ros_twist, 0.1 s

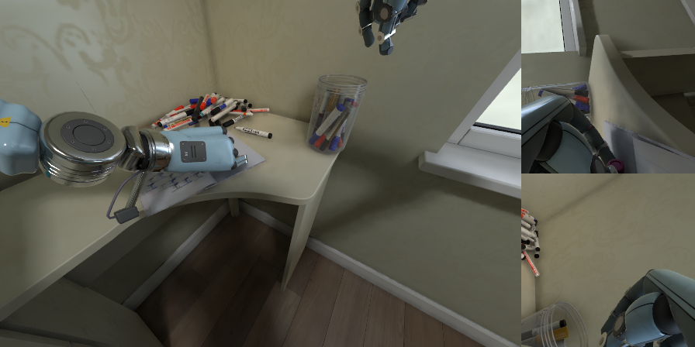R 593 -282 248, 18 -36 -91, 98 7 17, 6, tips 17 68 126, 16 111 127, 6 70 81, -10 63 72, -21 61 63. L 624 -1 22, 79 5 -61, -1 100 8, 0, tips 18 -72 127, 17 -103 127, 7 -69 65, -10 -65 57, -22 -63 50. Camera 276 -17 276, 74 -15 -66, -21 -98 0

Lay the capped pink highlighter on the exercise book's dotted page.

right_twist: {linear: {x: 0.000, y: 0.000, z: 0.000}, angular: {x: 0.00, y: 0.00, z: 0.00}}
right_gripper: {position: 0.005}
right_thumb: {thumb_x: 0.000, thumb_y: 0.000, thumb_z: 0.000}
right_index: {index_x: 0.000, index_y: 0.000, index_z: 0.000}
right_middle: {middle_x: 0.000, middle_y: 0.000, middle_z: 0.000}
right_ring: {ring_x: 0.000, ring_y: 0.000, ring_z: 0.000}
right_little: {little_x: 0.000, little_y: 0.000, little_z: 0.000}
left_twist: {linear: {x: 0.000, y: 0.000, z: 0.000}, angular: {x: 0.00, y: 0.00, z: 0.00}}
left_gripper: {position: 0.000}
left_thumb: {thumb_x: 0.000, thumb_y: 0.023, thumb_z: 0.001}
left_index: {index_x: 0.000, index_y: -0.028, index_z: 0.000}
left_middle: {middle_x: 0.000, middle_y: 0.000, middle_z: 0.000}
left_ring: {ring_x: 0.000, ring_y: 0.000, ring_z: 0.000}
left_little: {little_x: -0.006, little_y: -0.001, little_z: 0.010}
